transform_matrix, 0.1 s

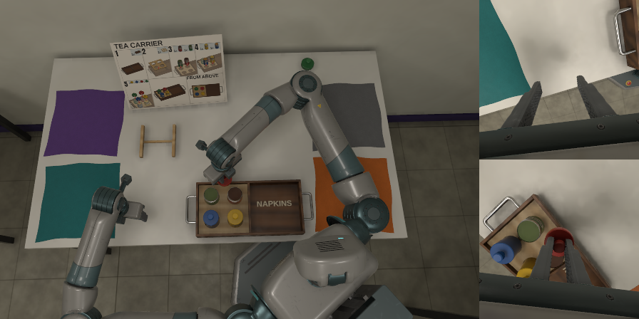R 479 -14 157, 1 0 -100, 8 -100 0, 21. L 569 315 158, 0 0 -100, -74 -67 0, 67. Base. Camera 170 171 1417, 24 -20 -95, -64 -77 0
right matrix: 0.997 0.082 0.009 0.479 0.082 -0.997 0.003 -0.014 0.010 -0.002 -1.000 0.157; gripper: 0.021
left matrix: 0.668 -0.744 0.001 0.569 -0.744 -0.668 -0.002 0.315 0.002 0.001 -1.000 0.158; gripper: 0.067
base: 0.000 0.000 0.000

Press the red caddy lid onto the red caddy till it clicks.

right matrix: 0.997 0.083 -0.002 0.427 0.083 -0.997 0.003 -0.013 -0.001 -0.003 -1.000 0.150; gripper: 0.000
left matrix: 0.668 -0.744 0.002 0.570 -0.744 -0.668 -0.001 0.315 0.002 -0.001 -1.000 0.158
